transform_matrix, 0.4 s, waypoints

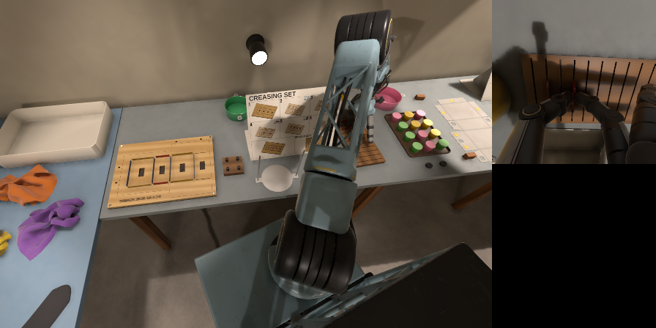R 521 -654 43, -4 0 -100, -97 25 4, 0, tips 0 -12 176, 30 120 162, 0 11 178, -30 125 157. Base. Head -25 56. Camera 4 173 923, 50 -23 -83, -42 -91 0
matrix: -0.249 -0.968 -0.037 0.521 -0.968 0.249 0.002 -0.654 0.008 0.036 -0.999 0.043; gripper: 0.000; thumb: 0.000 -0.012 0.176; index: 0.030 0.120 0.162; middle: 0.000 0.011 0.178; ring: -0.030 0.125 0.157
base: 0.000 0.000 0.000
head: -0.437 0.983

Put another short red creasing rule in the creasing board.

matrix: -0.249 -0.968 -0.039 0.521 -0.968 0.249 0.002 -0.654 0.008 0.038 -0.999 0.058; thumb: 0.000 -0.002 0.170; index: 0.030 0.116 0.164; middle: 0.000 -0.007 0.170; ring: -0.030 0.118 0.163
